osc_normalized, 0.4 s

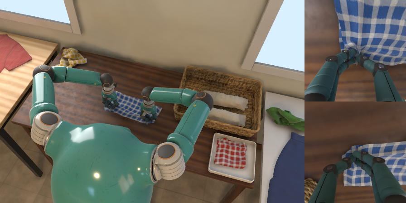R 427 -51 778, 0 0 -100, 13 99 0, 0, tips 0 -7 145, 12 2 145, -12 4 147. L 449 181 779, 0 -1 -100, -15 -99 1, 0, tips 0 9 146, 12 -4 147, -12 -5 147. Base. Camera -331 -268 2050, 56 15 -81, 27 -96 2

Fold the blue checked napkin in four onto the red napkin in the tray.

[0.001, -0.013, -0.009, 0.000, 0.000, 0.000, 1.00, 0.000, -0.075, 0.013, 0.000, 0.078, 0.013, 0.000, 0.078, 0.011, 0.005, 0.012, -0.009, 0.000, 0.000, 0.000, 1.00, 0.000, 0.076, 0.014, 0.000, -0.074, 0.010, 0.000, -0.074, 0.009, 0.000, 0.000, 0.000]
